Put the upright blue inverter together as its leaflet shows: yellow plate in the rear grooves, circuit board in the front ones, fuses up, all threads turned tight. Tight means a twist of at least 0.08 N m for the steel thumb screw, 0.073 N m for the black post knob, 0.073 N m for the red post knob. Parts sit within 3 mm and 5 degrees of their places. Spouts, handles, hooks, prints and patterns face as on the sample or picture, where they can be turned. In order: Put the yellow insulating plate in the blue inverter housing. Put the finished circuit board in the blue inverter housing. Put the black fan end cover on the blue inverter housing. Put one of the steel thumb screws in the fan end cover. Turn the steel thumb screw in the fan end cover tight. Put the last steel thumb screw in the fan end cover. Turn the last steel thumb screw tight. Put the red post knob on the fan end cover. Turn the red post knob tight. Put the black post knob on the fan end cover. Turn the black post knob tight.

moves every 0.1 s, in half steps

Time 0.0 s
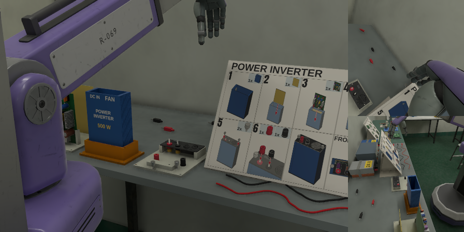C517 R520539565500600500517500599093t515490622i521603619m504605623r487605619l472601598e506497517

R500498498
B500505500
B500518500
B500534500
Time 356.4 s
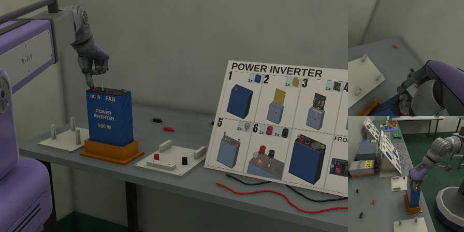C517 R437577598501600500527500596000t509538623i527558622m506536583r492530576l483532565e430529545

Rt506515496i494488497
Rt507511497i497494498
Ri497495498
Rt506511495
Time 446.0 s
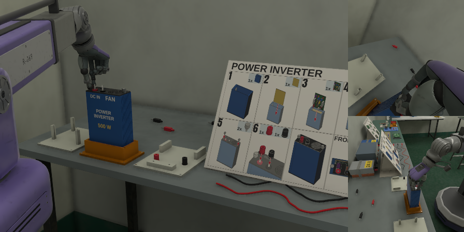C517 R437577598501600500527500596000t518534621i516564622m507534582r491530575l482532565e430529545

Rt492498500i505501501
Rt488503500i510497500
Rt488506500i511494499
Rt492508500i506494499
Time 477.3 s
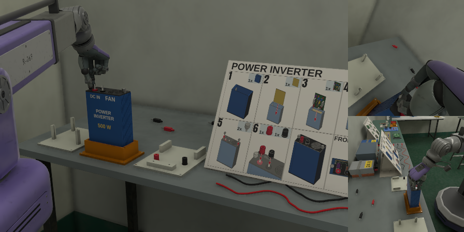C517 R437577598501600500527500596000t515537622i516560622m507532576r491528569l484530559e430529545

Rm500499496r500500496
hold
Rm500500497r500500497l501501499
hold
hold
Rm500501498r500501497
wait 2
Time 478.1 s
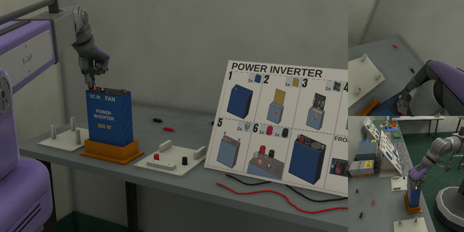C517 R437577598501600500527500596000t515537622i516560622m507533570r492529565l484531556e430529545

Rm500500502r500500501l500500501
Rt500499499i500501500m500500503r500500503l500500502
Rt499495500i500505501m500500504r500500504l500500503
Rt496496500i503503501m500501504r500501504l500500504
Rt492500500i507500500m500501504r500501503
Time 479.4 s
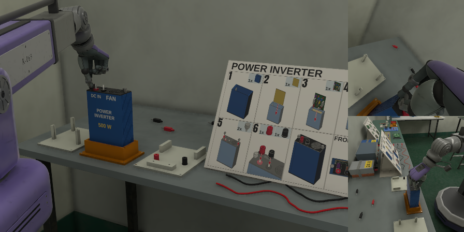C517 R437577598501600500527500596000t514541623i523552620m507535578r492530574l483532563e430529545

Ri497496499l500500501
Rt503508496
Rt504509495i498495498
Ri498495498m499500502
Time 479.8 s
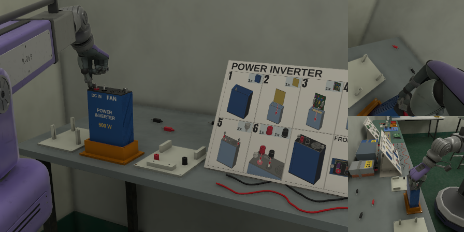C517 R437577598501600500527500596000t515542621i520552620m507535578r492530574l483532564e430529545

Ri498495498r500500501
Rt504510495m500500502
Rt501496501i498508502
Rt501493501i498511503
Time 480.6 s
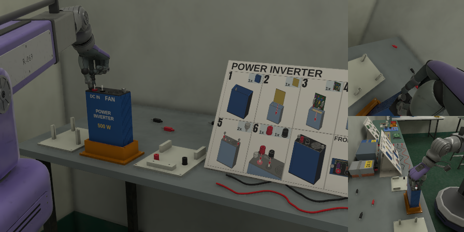C517 R437577598501600500527500596001t513534622i519564623m507535580r492530575l483532564e431529545

Rt489505500i510494499
Rt492507499i506494499
Rt498509498i500492498
Rt503512497i495489497
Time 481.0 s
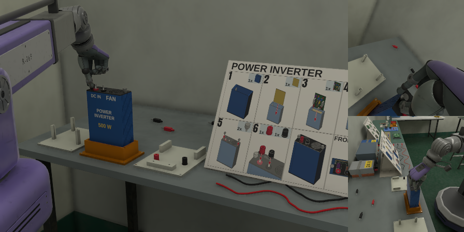C517 R437577598501600500527500596000t509539622i526555621m507536580r492530575l483532564e430529545

Rt506514496i495488496
Rt507509498i497494498
Rt506509497i497495498
Rt506510496
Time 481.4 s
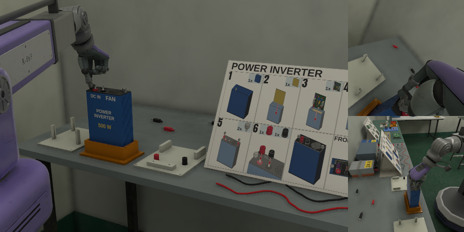C517 R437577598501600500527500596000t512539623i523554621m507536580r492530575l483532564e430529545

Rt506510496i497493498
Rt506511495i497493498
hold
Rt503510495i497493498
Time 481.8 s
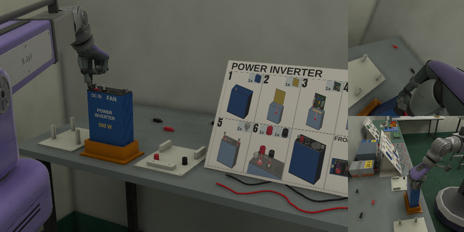C517 R437577598501600500527500596000t517542621i519553620m507535580r492530575l483532564e430529545

Rt502509495
hold
Rt499495501i499509502
Rt499492501i498512503
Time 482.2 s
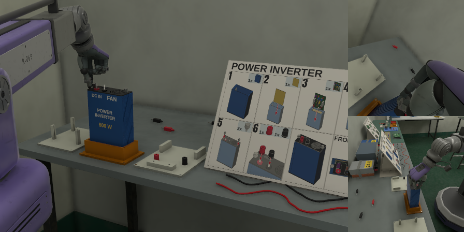C517 R437577598501600500527500596000t517540621i517556621m507535580r492530575l483532564e430529545

Rt498492501
Rt495495500i503505501
Rt490500500i508499501
Rt488504500i510496500
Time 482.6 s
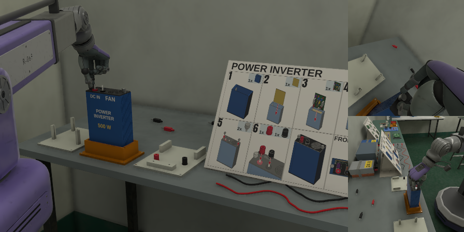C517 R437577598501600500527500596000t511534622i522563623m507535580r492530575l483532564e431529545

Rt491506500i508494499
Rt495508499i502493498
Rt502511498i497490498
Rt505514496i494488496
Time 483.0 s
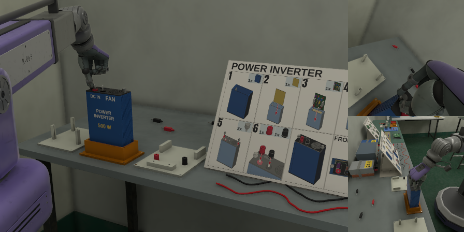C517 R437577598501600500527500596000t510539623i525554621m507536581r492530575l483532564e430529545

Rt507510498i496493498
Rt506510497
Rt507510496i498495498
Rt506511495
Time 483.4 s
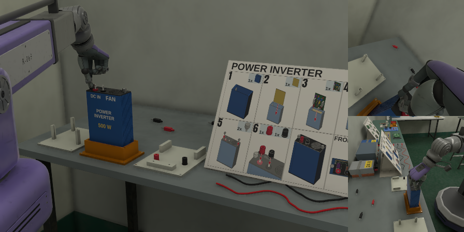C517 R437577598501600500527500596000t512539623i522554621m507536580r492530575l483532564e430529545

Rt507511495i497494498
Rt506512495
Rt504511495i497493498
hold
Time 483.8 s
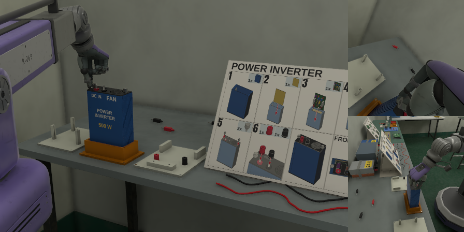C517 R437577598501600500527500596000t518542621i518553620m507535580r492530575l483532564e430529545

Rt502510495
Rt498495501i498508502
Rt498492500i498511502
Rt498492500i498511502
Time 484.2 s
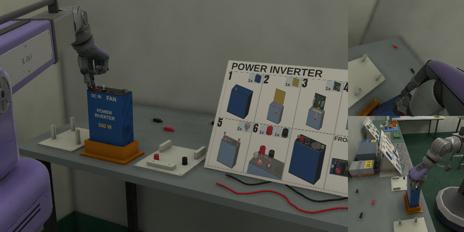C517 R437577598501600500527500596000t517536621i516562622m507535580r492530575l483532564e430529545

Rt496494500i501506501
Rt492499501i506500501
Rt489503500i510497500
Rt490506500i510495499
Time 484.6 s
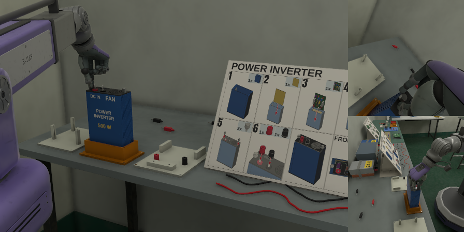C517 R437577598501600500527500596000t510535622i524562623m507535580r492530575l483532564e430529545

Rt493507499i505494499
Rt499510498i499491498
Rt504513497i494488497
Rt506514496i495488496
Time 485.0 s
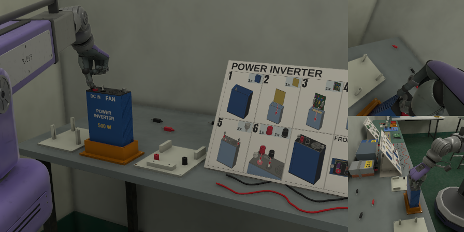C517 R437577598501600500527500596000t510539623i524553621m507536580r492530575l483532564e430529545

Rt507509498i497494498
Rt507510497
Rt507510496i497495498
Rt507511495
Rt507511495i497493498
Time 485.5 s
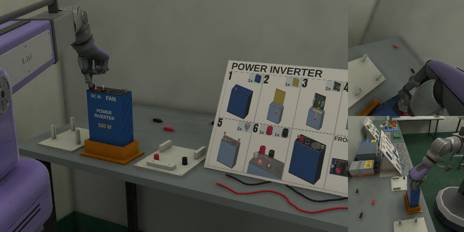C517 R437577598501600500527500596000t515540622i521554621m507535580r492530575l483532564e430529545

Rt504511495i497493498
Rt503510495
hold
hold
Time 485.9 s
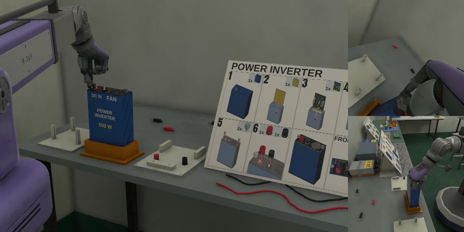C517 R437577598501600500527500596000t518542621i518553620m507535580r492530575l483532564e430529545

Rt498494501i498510502
Rt498491501i497512503
Rt497492501i499511502
Rt494496500i504504501
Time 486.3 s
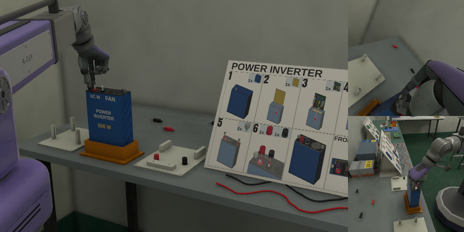C517 R437577598501600500527500596000t516534622i516564622m507535580r492530575l483532564e431529545

Rt490501500i509498500
Rt489505500i510495500
Rt491507500i507494499
Rt496508499i501493499
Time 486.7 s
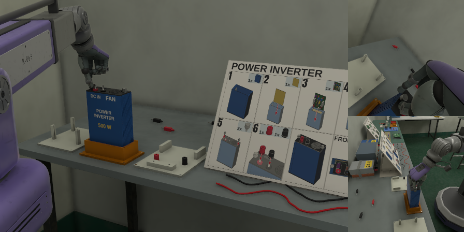C517 R437577598501600500527500596000t509537623i527560622m507535581r492530575l483532564e430529545

Rt503512497i496490497
Rt506514496i494488496
Rt507510497i496493498
Ri497495498
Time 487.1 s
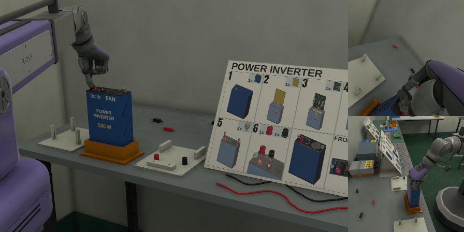C517 R437577598501600500527500596000t511539623i523554621m507536580r492530575l483532564e430529545

Rt506510496
Rt506511496i497494498
Rt506511495
Rt505511494i497493497
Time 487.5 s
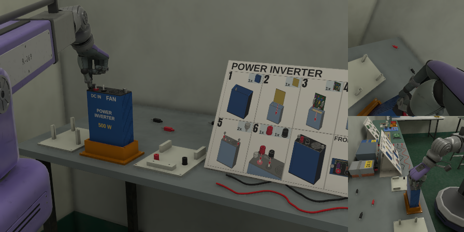C517 R436577598501600500527500596000t516541622i520553621m507535580r492530575l483532564e430529545

Rt504511494
hold
Ri500494498
Rt498495501i498508502
Rt498492501i498511502
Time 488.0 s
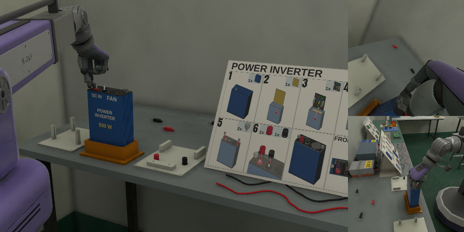C517 R437577598501600500527500596000t517541621i517554620m507535580r492530575l483532564e430529545

Rt498492501i498511502
Rt496495500i502506501
Rt491499500i507500501
Rt489504500i511496500
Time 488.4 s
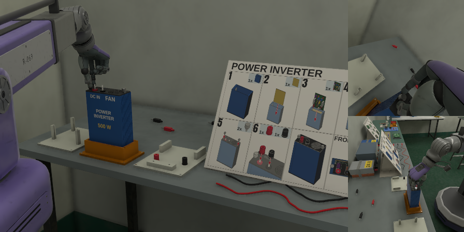C517 R437577598501600500527500596001t513534621i519564623m507535580r492530575l483532564e431529545

Rt489506500i509494499
Rt494507500i503493499
Rt500510498i497491498
Rt505513496i494488496
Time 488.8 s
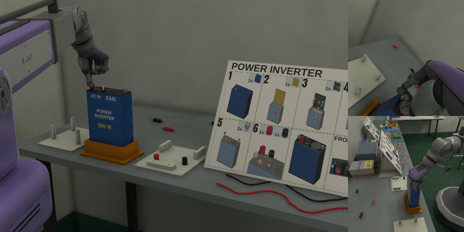C517 R437577598501600500527500596000t509538623i526556621m507536581r492530575l483532564e430529545

Rt508510497i496492497
hold
Rt507510497i498495498
Rt506510496i497494498
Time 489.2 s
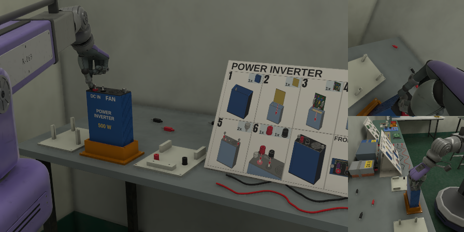C517 R437577598501600500527500596000t512539623i523554621m507536580r492530575l483532564e430529545

Rt506511495i497493498
Rt505511495i497492498
Rt504510495
Ri498493497
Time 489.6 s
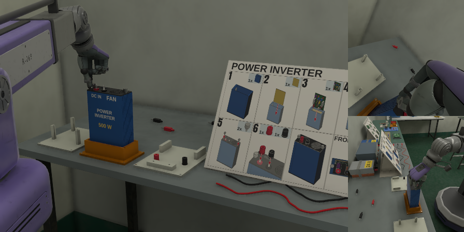C517 R437577598501600500527500596000t518542621i519553620m507535580r492530575l483532564e430529545

Rt502510495i499494498
Rt498496501i498507502
Rt498493501i498510502
Rt498491501i498511502
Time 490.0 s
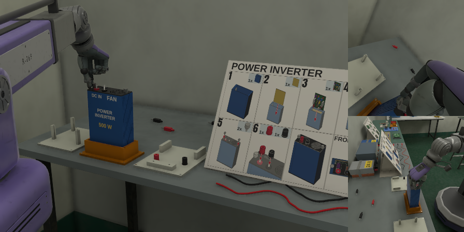C517 R437577598501600500527500596000t517539621i517558622m507535580r492530575l483532564e430529545

Rt497493500i500507501
Rt493498500i505501501
Rt489503500i509497500
Rt489506500i510495499
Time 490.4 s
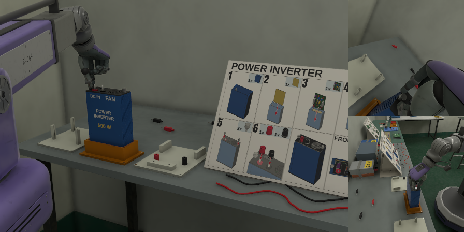C517 R437577598501600500527500596001t512534622i521564623m507535580r492530575l483532564e430529545

Rt492507500i506494499
Rt498509498i500492498
Rt503512497i495489497
Rt506514496i495488496
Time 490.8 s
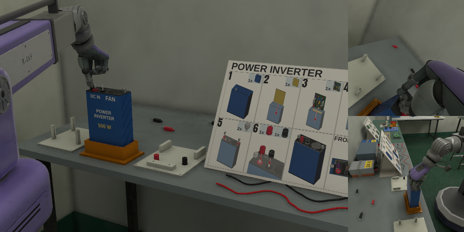C517 R437577598501600500527500596000t510539623i525554621m507536580r492530575l483532564e430529545

Rt507510497i497494498
hold
Ri497494498
Rt507511496
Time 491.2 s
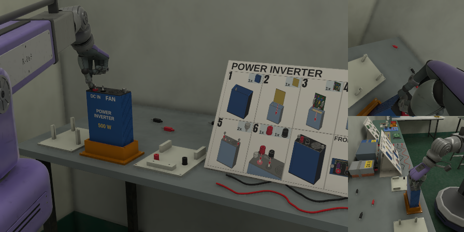C517 R437577598501600500527500596000t512539623i523555621m507536580r492530575l483532564e430529545

Rt507511495i497493498
Rt506512494i497493497
hold
hold
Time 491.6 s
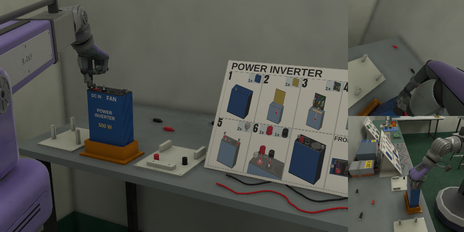C517 R437577598501600500527500596000t518542621i518553620m507535580r492530575l483532564e430529545

Ri500494498
Rt498494501i498508502
Rt498491501i498511503
Rt497491501
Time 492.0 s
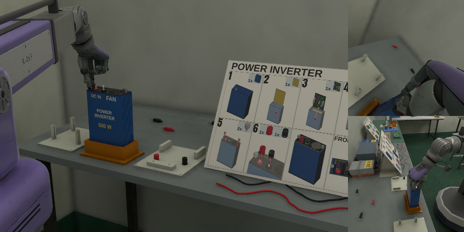C517 R437577598501600500527500596000t517536622i516562622m507535580r492530575l483532564e430529545

Rt494495500i502505501
Rt491501500i508499501
Rt489505500i511496500
Rt491507500i508494499
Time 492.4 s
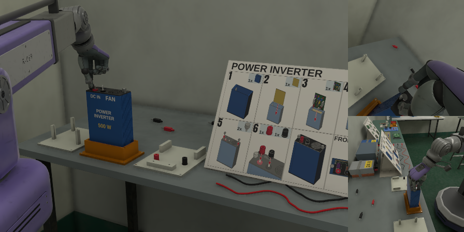C517 R437577598501600500527500596000t510536623i526562623m507535580r492530575l483532564e430529545

Rt495508499i502493499
Rt501511497i496490497
Rt505514496i494488496
Rt507510498i496493498
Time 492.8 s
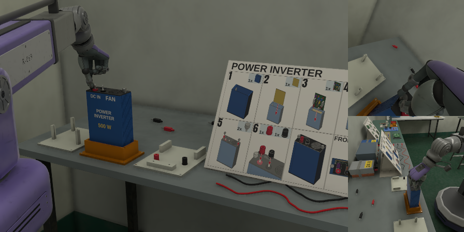C517 R437577598501600500527500596000t510539623i523554621m507536580r492530575l483532564e430529545

Rt507510497
Ri498494498
Rt506511496i497494498
Rt506511495i497493498
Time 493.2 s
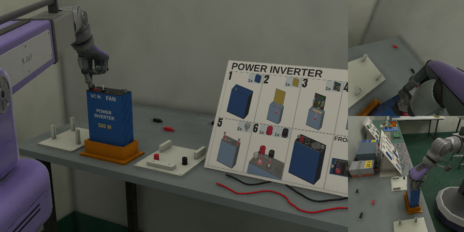C517 R436577598501600500527500596000t514540623i521554621m507536580r492530575l483532564e430529545

Rt506512494i497493497
hold
Rt502510495
hold
Rt498495501i498507502
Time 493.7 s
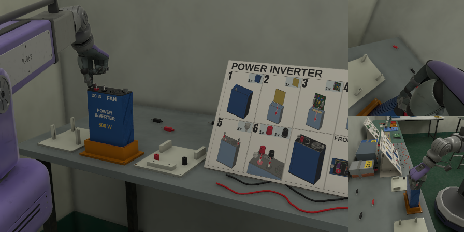C517 R437577598501600500527500596000t518542621i518553620m507535580r492530575l483532564e430529545

Rt498492501i497510502
Rt498491500i497511502
Rt496494500i501506501
Rt492499500i506500501
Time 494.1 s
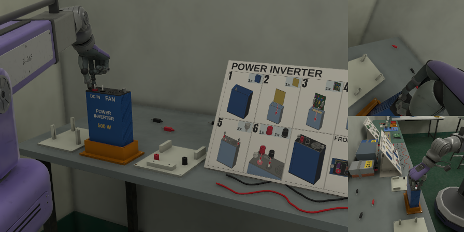C517 R437577598501600500527500596001t515533621i516564623m507535580r492530575l483532564e431529545

Rt489503500i510497500
Rt490506500i510495499
Rt493507500i505494499
Rt499510498i499491498
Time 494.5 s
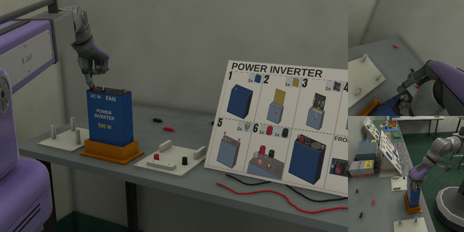C517 R437577598501600500527500596000t509537623i527559622m507535581r492530575l483532564e430529545

Rt504513497i494488497
Rt506514496i495488496
Rt507509497i497494498
Rt507510497
